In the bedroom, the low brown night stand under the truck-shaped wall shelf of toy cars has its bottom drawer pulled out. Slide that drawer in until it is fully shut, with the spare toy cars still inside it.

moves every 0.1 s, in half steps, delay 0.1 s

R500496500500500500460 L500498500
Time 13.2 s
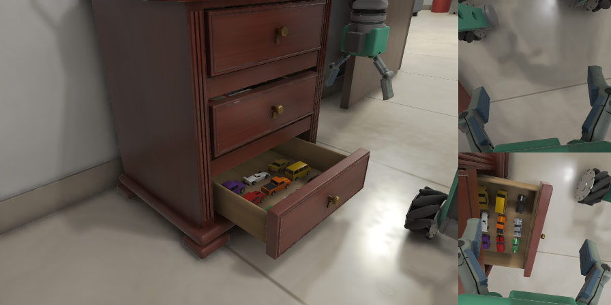C528 R566557422500600500567500426116e555422400 L620561348500600500567500426116e656449298

R502500496499506503460
R503506491497512507460
R505516482495520511500
R503522476495528513460
R505528472494532516460
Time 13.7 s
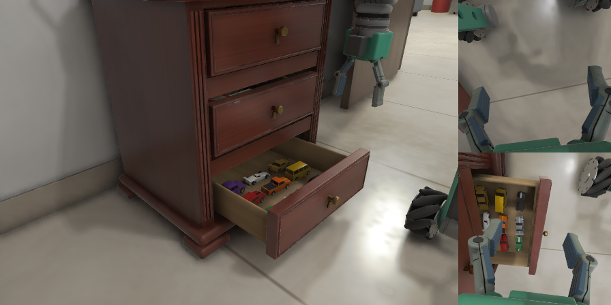C528 R566560420495600498559501419068e557424398 L620562348500600500567500426116e656450298

R504532468493532517460
R506538467494530516460
R505542465494532516472 L503496501
R506544462494532516500
R506546462493532517500
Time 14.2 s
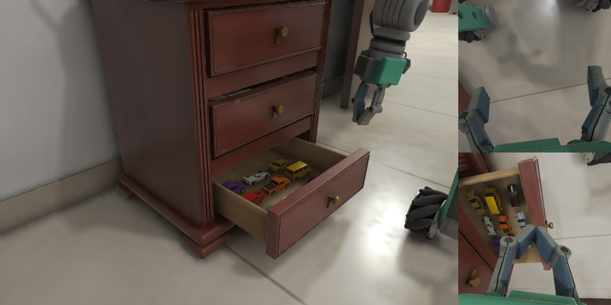C528 R567570412480598496533503406000e565435391 L620561348500600500567500426116e656449298

R506548462493530517500
R504552463494530516500
R502552464494532516500
R502554467494532516500
R501554470494530516500 L500498500
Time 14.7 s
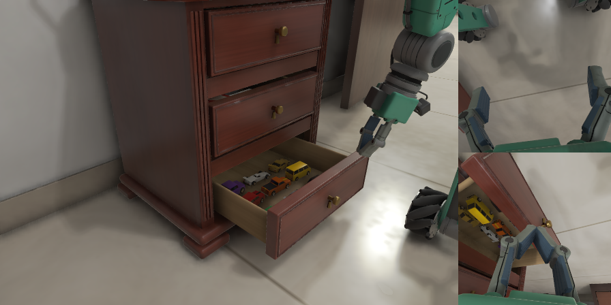C528 R568584402466594499505500400000e576449387 L620561348500600500567500426116e656449298

R498554472494530516500
R496552476494530516500e532560519
R494548480494530516500e525560529
R492540488495526513500
R496530491495520511500
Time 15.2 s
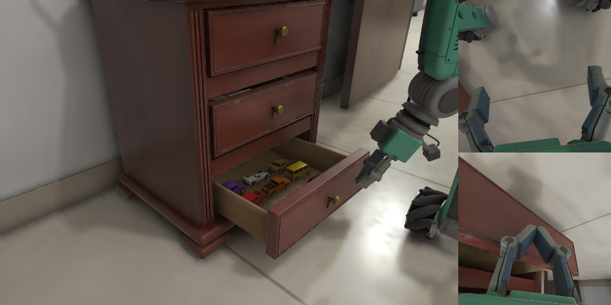C528 R567598396454588505479494402000e586464389 L620561348500600500567500426116e656449298

R496518498497512507500
hold
hold
R502496499498500501500
hold
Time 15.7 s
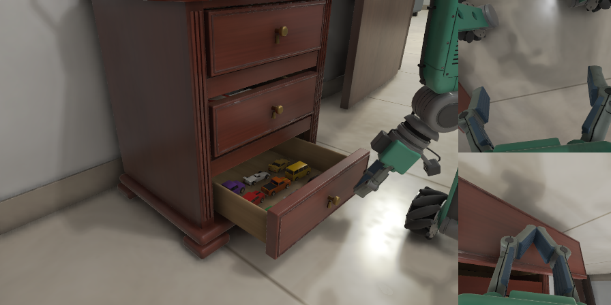C528 R566602395451587507472492404000e589470392 L620562348500600500567500426116e656449298

hold
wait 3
R501494502
R501492502
hold
R500496500
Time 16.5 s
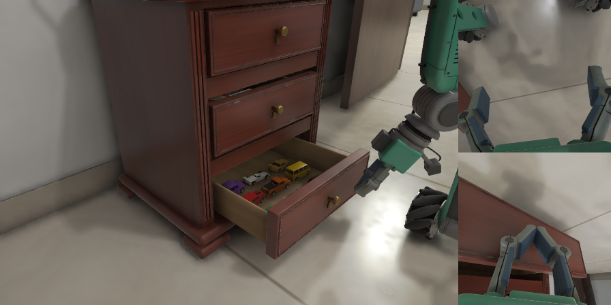C528 R566601395450587507472491404000e589470392 L620562348500600500567500426116e656449298

hold
R497496502
R487496514
R477496523
R469498533501502502500
R466496535502502503500
R462496541503506505500
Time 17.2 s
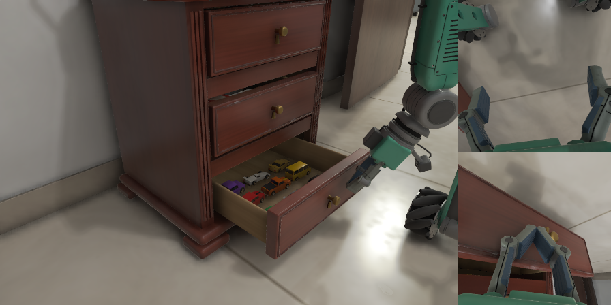C528 R562601399450586507471491405000e586470394 L620561348500600500567500426116e656449298

R452496550507510507500
R443496561508512509500
R441496563508510512500
R439494566508512512500
R441494565510512510500
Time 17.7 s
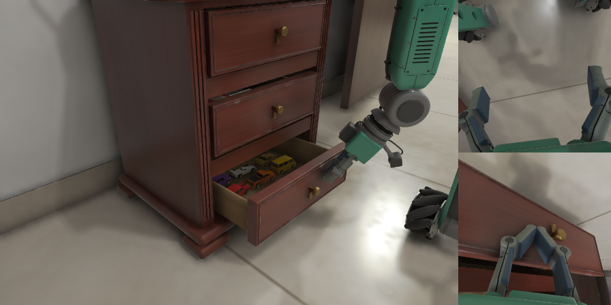C528 R551602410447583514465494406000e582472400 L620561348500600500567500426116e656449298

R439494566511512512500
R442494564509512513500
R449494557507510510500
R458494548506508508500
R469494536506506505500
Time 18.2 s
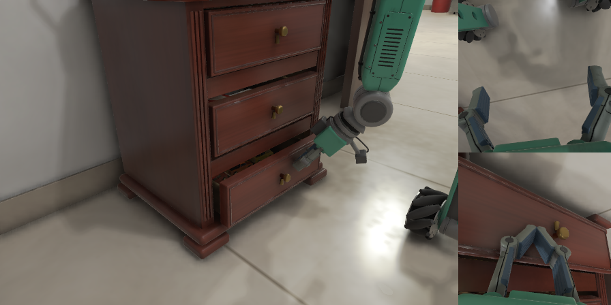C528 R538602424442577525457496410000e579475408 L620561348500600500567500426116e656449298

R479494526503506505500
R489494515
hold
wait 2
R496494508
hold
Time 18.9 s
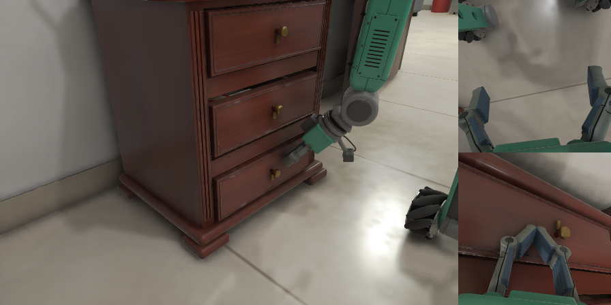C528 R533602429441575528454497411000e578477411 L620562348500600500567500426116e656449298

R494494509
R494494509
R492494510
R494494509
R492494510
R492494513
hold
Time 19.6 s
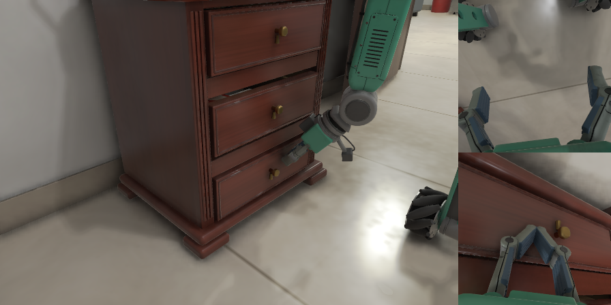C528 R533602429441576528454497411000e578477411 L620562348500600500567500426116e656449298

R490494514
R489494515
R500496500500500500500
R501496502501500502500
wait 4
R512492492503500501500
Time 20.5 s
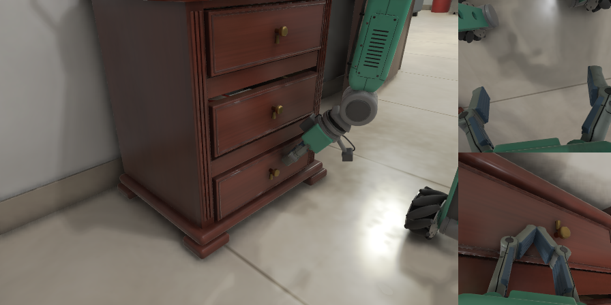C528 R533602429441575528454497411000e578477412 L620562348500600500567500426116e656449298

R524488479
R539478458
R549468447500500500540
R556454440500500500540
R557446441501500502540
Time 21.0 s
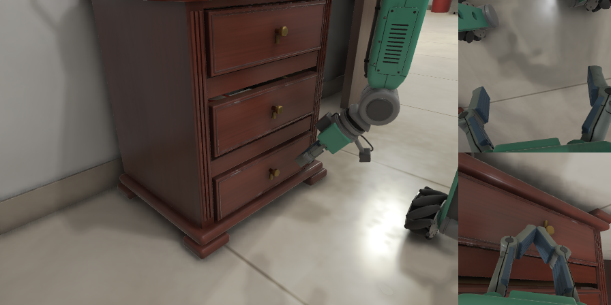C528 R541597421441575529454498411000e579473405 L620562348500600500567500426116e656449298

R553440446501502502540
R544442455500502500540
R531450467500500500540
R521462478500500500540
R510478490501500502534
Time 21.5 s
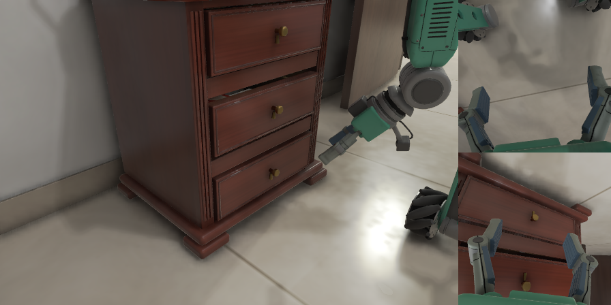C528 R552584409440575529454497411095e580460391 L620562348500600500567500426116e656449298

hold
hold
hold
hold
hold
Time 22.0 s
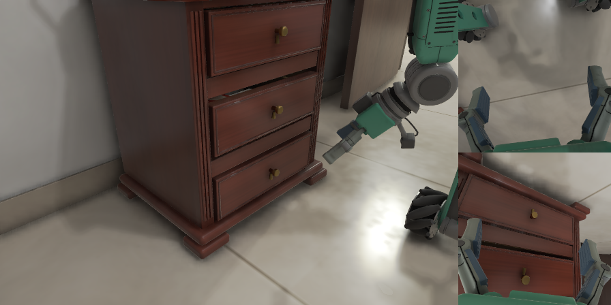C528 R553583408440575529454497411116e580458389 L620562348500600500567500426116e656449298

hold
hold
hold
hold
hold
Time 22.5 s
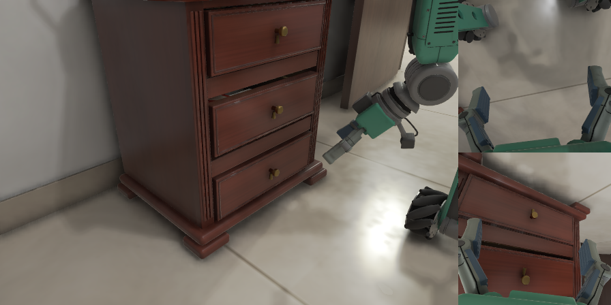C528 R553583408440575529454497411116e580458389 L620562348500600500567500426116e656449298

done
